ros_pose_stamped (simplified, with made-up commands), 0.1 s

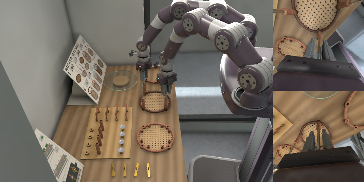R 552 -197 139, 0 0 -100, -28 -96 0, 25. L 406 -84 138, 0 0 -100, -82 -58 0, 25. Base. Camera 302 963 1010, 19 -75 -63, -98 -21 -5
right_pose: {position: {x: 0.5516, y: -0.1974, z: 0.1388}, orientation: {x: -0.990, y: 0.143, z: -0.002, w: 0.002}}
right_gripper: {position: 0.0253}
left_pose: {position: {x: 0.4062, y: -0.0841, z: 0.1380}, orientation: {x: -0.889, y: 0.459, z: 0.000, w: 0.000}}
left_gripper: {position: 0.0252}
base: {forward: 0.0000, left: 0.0000, turn_left: 0.000}

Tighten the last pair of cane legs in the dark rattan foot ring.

right_pose: {position: {x: 0.5514, y: -0.1975, z: 0.1384}, orientation: {x: -0.990, y: 0.143, z: -0.002, w: 0.002}}
right_gripper: {position: 0.0046}
left_pose: {position: {x: 0.4059, y: -0.0846, z: 0.1384}, orientation: {x: -0.889, y: 0.459, z: 0.002, w: 0.000}}
left_gripper: {position: 0.0028}
